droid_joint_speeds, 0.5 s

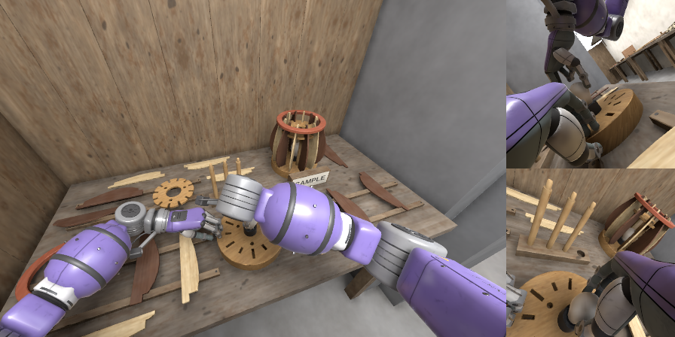R joints 69 17 -68 107 16 -107 84, 476 -12 108, 0 -1 -100, 95 -32 0, 38, tips 15 17 124, 24 70 126, 5 69 125, -10 43 56. L joints 44 34 -31 75 114 -68 -90, 462 98 40, 6 -57 -82, -8 82 -57, 17, tips 15 -30 124, 24 -63 126, 6 -62 124, -10 -40 66. Torso joints 478. Base. Camera 147 -4 558, 77 -4 -64, -5 -100 0

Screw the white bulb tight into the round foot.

[0.00, 0.02, 0.00, 0.01, 0.01, 0.03, -0.03, 0.54, -0.007, -0.032, 0.004, 0.002, 0.021, 0.004, 0.000, 0.016, 0.005, 0.000, 0.000, 0.000, 0.00, 0.00, 0.00, 0.00, 0.00, 0.00, 0.00, 0.82, 0.000, 0.000, 0.000, 0.000, 0.000, 0.000, -0.002, -0.001, 0.002, 0.000, 0.000, 0.000, 0.000, 0.000, 0.000, 0.000]
